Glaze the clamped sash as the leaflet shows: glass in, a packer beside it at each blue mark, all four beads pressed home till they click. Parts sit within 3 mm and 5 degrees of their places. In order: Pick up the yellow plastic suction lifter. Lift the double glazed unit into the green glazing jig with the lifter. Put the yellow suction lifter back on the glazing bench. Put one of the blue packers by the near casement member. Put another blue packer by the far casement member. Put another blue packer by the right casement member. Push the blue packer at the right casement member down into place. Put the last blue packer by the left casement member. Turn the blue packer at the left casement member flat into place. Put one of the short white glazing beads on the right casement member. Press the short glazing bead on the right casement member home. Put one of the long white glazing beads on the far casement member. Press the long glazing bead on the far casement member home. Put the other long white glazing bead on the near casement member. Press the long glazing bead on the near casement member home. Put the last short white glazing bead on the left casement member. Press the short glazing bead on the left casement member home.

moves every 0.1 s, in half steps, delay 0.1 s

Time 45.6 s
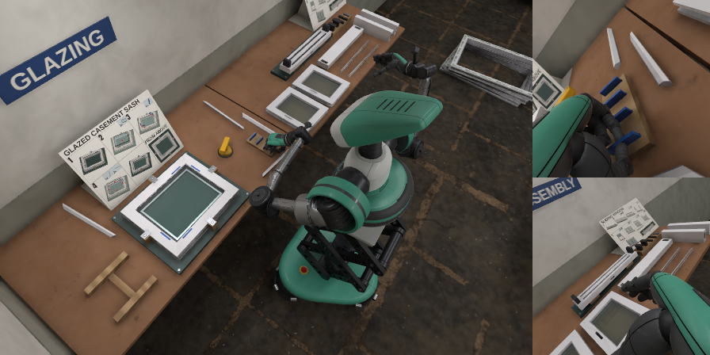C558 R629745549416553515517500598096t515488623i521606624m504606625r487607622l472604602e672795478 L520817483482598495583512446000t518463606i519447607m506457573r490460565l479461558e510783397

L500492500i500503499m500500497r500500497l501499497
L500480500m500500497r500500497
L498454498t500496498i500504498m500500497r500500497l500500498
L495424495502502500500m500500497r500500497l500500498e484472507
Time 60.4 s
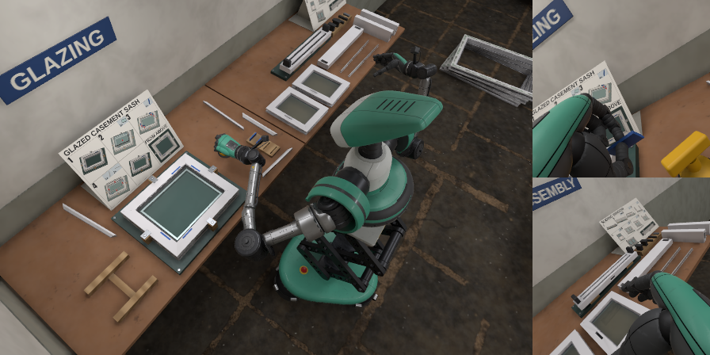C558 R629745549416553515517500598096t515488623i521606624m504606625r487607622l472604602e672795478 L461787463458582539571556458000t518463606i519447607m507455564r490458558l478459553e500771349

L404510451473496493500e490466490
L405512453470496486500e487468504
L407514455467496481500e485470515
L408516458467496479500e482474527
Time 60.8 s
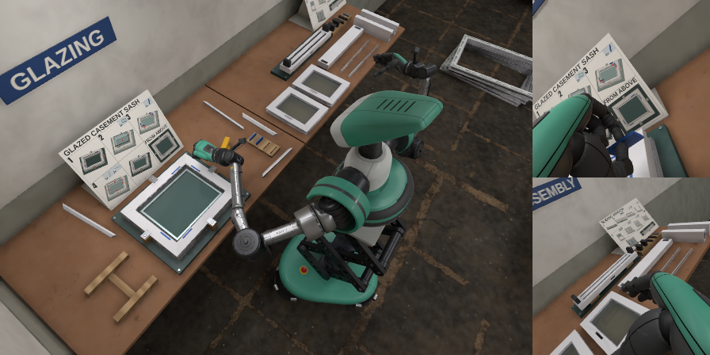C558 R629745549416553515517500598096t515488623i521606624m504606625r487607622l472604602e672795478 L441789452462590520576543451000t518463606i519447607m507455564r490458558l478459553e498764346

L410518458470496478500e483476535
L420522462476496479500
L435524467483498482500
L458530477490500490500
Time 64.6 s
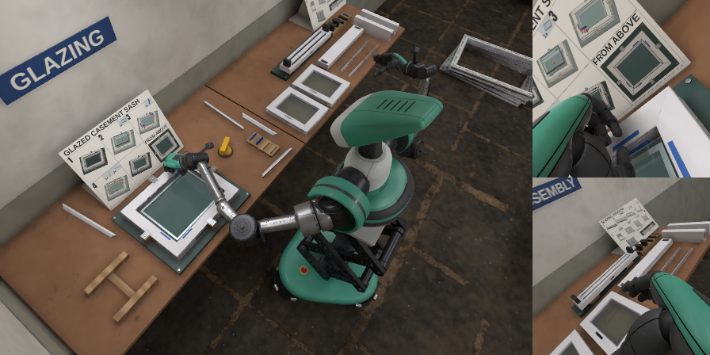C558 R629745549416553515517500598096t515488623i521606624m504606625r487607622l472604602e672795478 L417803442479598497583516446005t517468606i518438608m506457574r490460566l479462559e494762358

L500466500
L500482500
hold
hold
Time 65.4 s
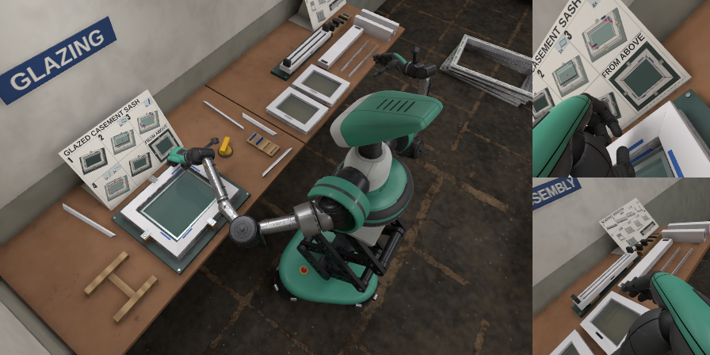C558 R629745549416553515517500598096t515488623i521606624m504606625r487607622l472604602e672795478 L425795446471596502581526446005t517468606i518438608m506457574r490460566l478461559e494761355

L581484542526504525500e512520470
L579486544528504522500
L579486546531506516500
L581486546532506512500
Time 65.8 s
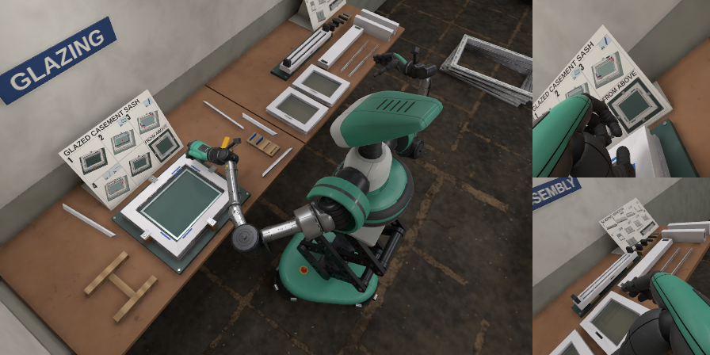C558 R629745549416553515517500598096t515488623i521606624m504606625r487607622l472604602e672795478 L439792455458589519574546450005t517468606i518438608m506457574r490460566l478461559e496765350

L585490547531506506500
L588492552528508501500
L589498554519506498500e507528528
L589502556509504494500e502522543
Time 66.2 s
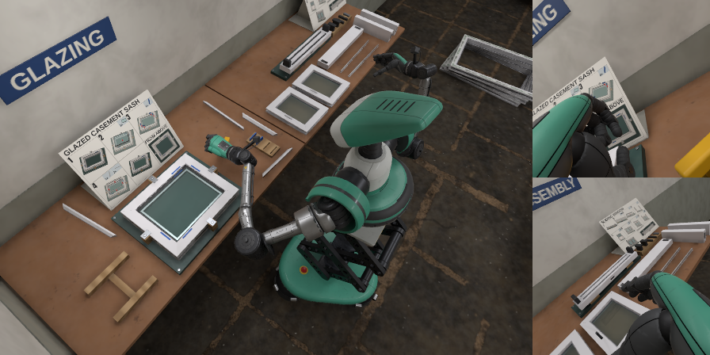C558 R629745549416553515517500598096t515488623i521606624m504606625r487607622l472604602e672795478 L458789466457581539570558458005t517468606i518438608m506457574r490460566l478461559e499772350

L589504558494502489500
L587508558482500486500
L579510554472498488500
L570512550467498490500
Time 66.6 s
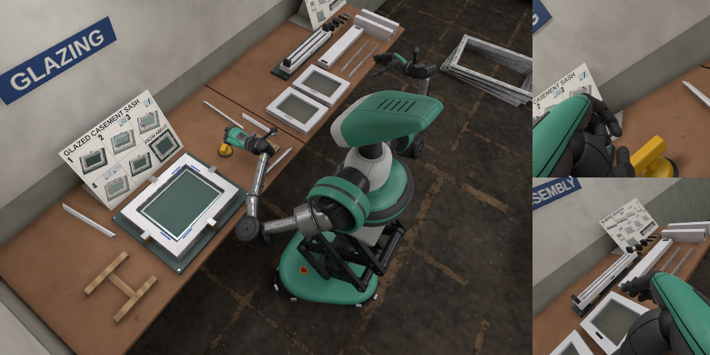C558 R629745549416553515517500598096t515488623i521606624m504606625r487607622l472604602e672795478 L476791477463586535574550454005t517468606i518438608m506457574r490460566l478461559e499776363

L559510544463496493500e501488600
L554508537462496495500
L548508534462494497500
L546510534464494499500
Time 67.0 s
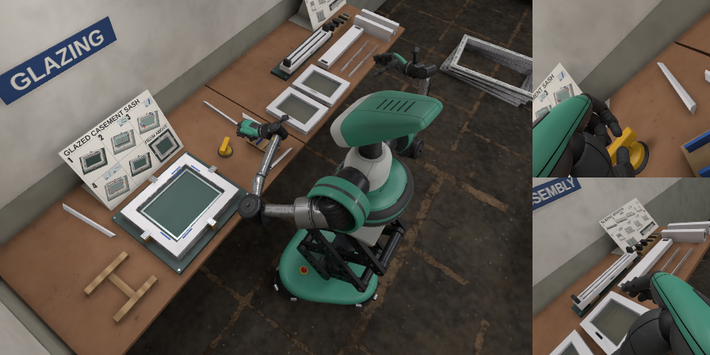C558 R629745549416553515517500598096t515488623i521606624m504606625r487607622l472604602e672795478 L489794485466593510577534446005t517468606i518438608m506457574r490460566l478461559e500775384

L544512533463494501500
L543518531463496501500
L539524528465496501500
L536532525465496503500
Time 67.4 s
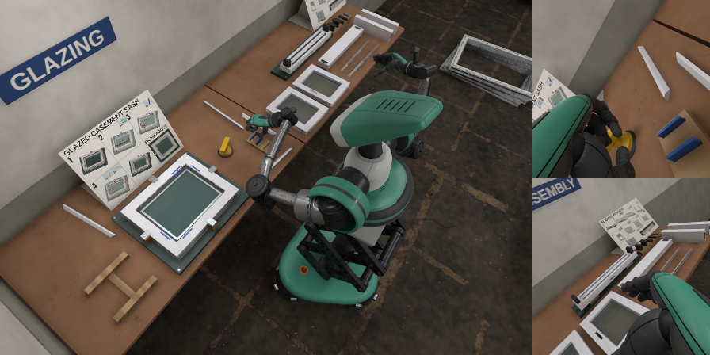C558 R629745549416553515517500598096t515488623i521606624m504606625r487607622l472604602e672795478 L497797491465592483579519442005t517468606i518438608m506457574r490460566l478461559e506772402

L529542520471496504500e536488556
L521546516479498504500e527488540
L513544509489498502500e514490521
L506538503e504492509
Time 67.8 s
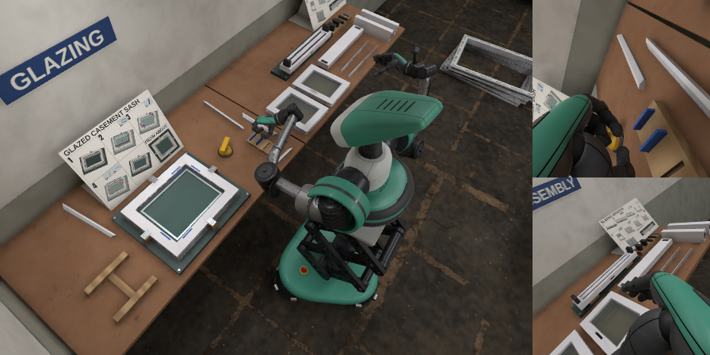C558 R629745549416553515517500598096t515488623i521606624m504606625r487607622l472604602e672795478 L503806494463586465580511441005t517468606i518438608m506457574r490460566l478461559e514769414

L502522500e498494502
hold
L500500500
hold
L500500500
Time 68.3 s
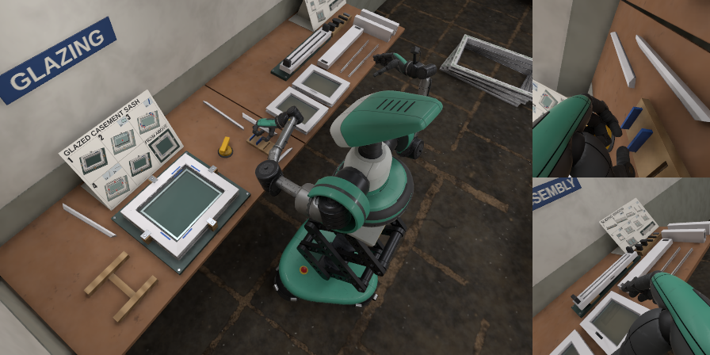C558 R629745549416553515517500598096t515488623i521606624m504606625r487607622l472604602e672795478 L503810494463586465581511442005t517468606i518438608m506457574r490460566l478461559e514768416

L496510499
L492520500e498498498
L492524500e496494499
L496520501e496492499
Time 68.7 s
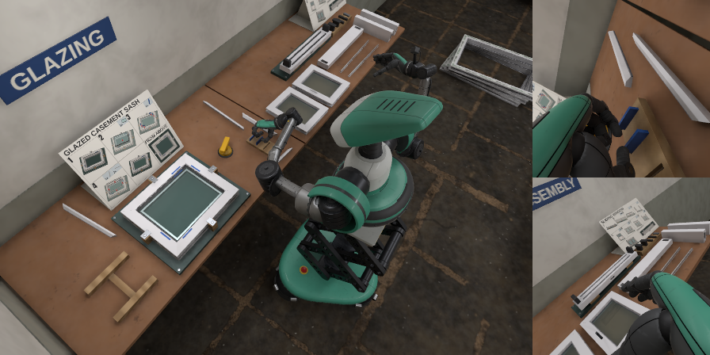C558 R629745549416553515517500598096t515488623i521606624m504606625r487607622l472604602e672795478 L502812494463586465581511442005t517468606i518438608m506457574r490460566l478461559e514768415

L500518500
L500512500
L500508498
hold
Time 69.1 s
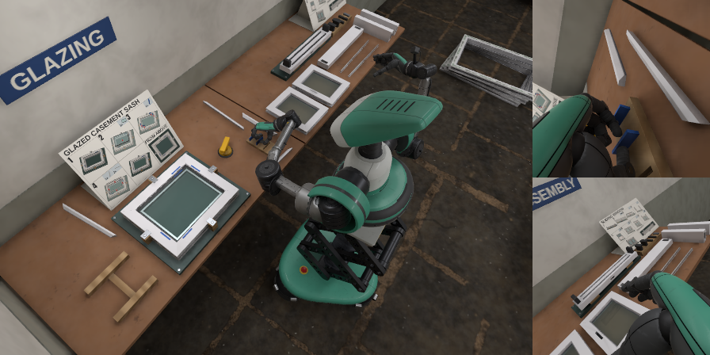C558 R629745549416553515517500598096t515488623i521606624m504606625r487607622l472604602e672795478 L502816494463586465581510442005t517468606i518438608m506457574r490460566l478461559e514768416

L500500500
hold
Lt500498500i500503500
Lt500495500i500505500
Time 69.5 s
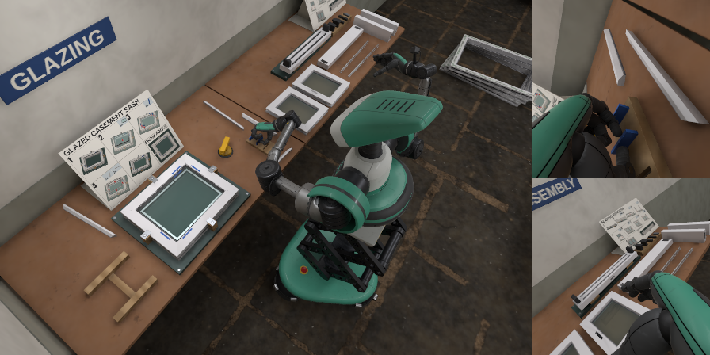C558 R629745549416553515517500598096t515488623i521606624m504606625r487607622l472604602e672795478 L502816494463586465581510442005t517468606i518439608m506457574r490460566l478461559e514768416

hold
Li500505500
Li500505500
Lt500504500i500505500
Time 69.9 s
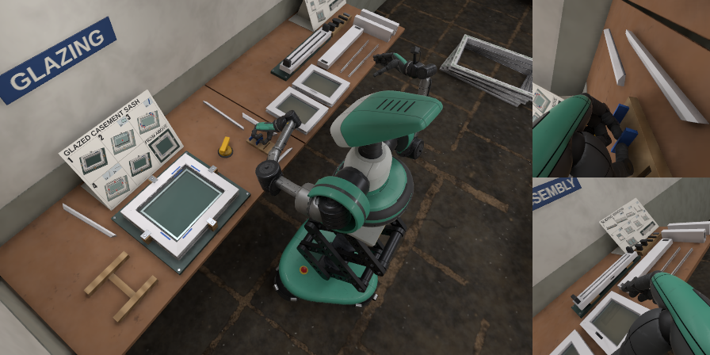C558 R629745549416553515517500598096t515488623i521606624m504606625r487607622l472604602e672795478 L502816494463586465581510442000t517463606i519444608m506457574r490460566l478461559e514768416

Lt500502499i500501499
Lt501499499i501502498m500500498r500500498l501500499
Lt501495499i501503498m500500497r500500497l501500497
Lm500500497
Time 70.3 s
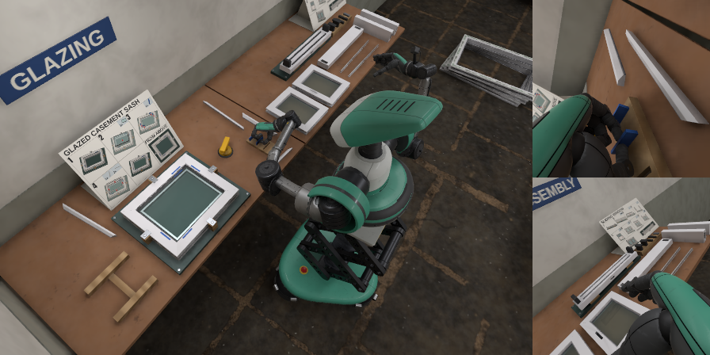C558 R629745549416553515517500598096t515488623i521606624m504606625r487607622l472604602e672795478 L502816494463586465581510442000t518465606i519447607m506457573r490460565l479461559e514768416

L500498500m500500497r500500497l501500497
L500486500i500503499m500500497r500500497
L498470500t500496499m500500497l500500498
L496442497502504498500t500496498m500500497r500500497l500500498
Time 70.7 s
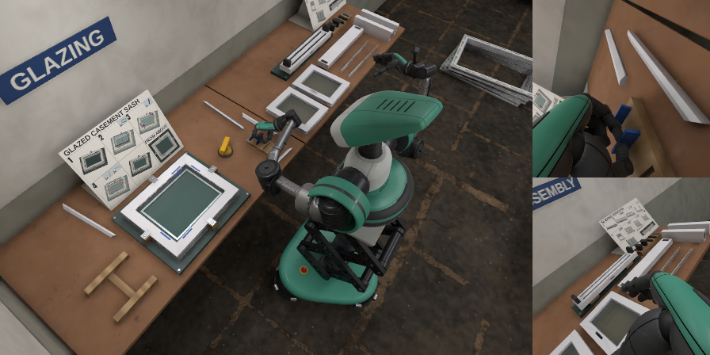C558 R629745549416553515517500598096t515488623i521606624m504606625r487607622l472604602e672795478 L502814494463586465581511442000t518464606i519448607m506457569r490460561l479461555e514768416

L493420493507508497500m500500497l500499498
L490426490515514495500
L488444488522520494500i501504498m500499498r500499498l500499499e454484444
L483460482526524493500
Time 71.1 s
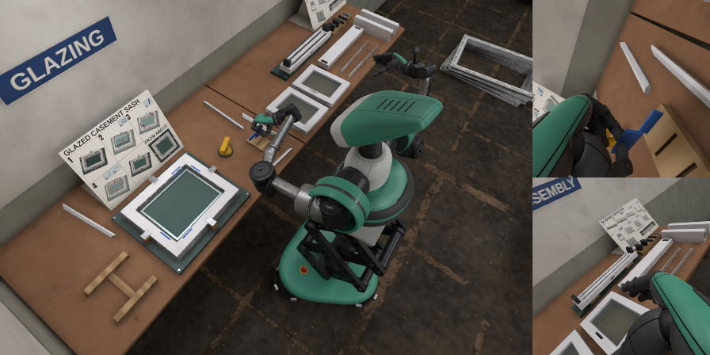C558 R629745549416553515517500598096t515488623i521606624m504606625r487607622l472604602e672795478 L500800493463589474576513436000t517463606i519448608m507456566r490460559l479460553e509763411

L480464480528524493500
L474470477527524495500r500498499
L470474476529524498500
L467482471529526499500
